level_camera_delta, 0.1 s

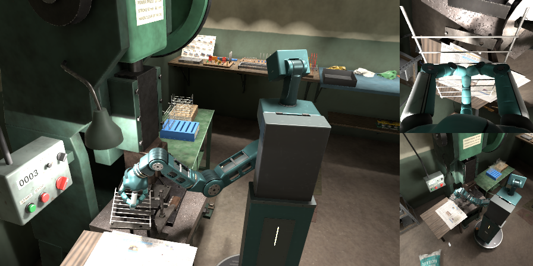R -242 779 842, -19 97 -13, 92 13 -36, 1, tips 0 -8 136, 7 4 137, -9 5 137. Base. Camera 1754, 1 47 88, 100 -3 0

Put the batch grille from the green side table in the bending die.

R488555522503511486499t500501498i495497496m506497497 B500500500
